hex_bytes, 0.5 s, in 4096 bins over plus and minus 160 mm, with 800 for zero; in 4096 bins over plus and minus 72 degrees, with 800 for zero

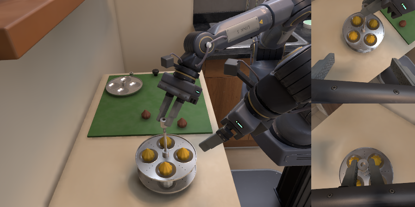R -2 424 517, -46 77 -44, -69 -1 72, 21. L 121 376 410, -44 82 37, 65 0 76, 110. Base. Camera 659, -4 58 81, 100 6 0

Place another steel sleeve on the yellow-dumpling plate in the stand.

789800880800800800FEE8008057FD800800800000800800800
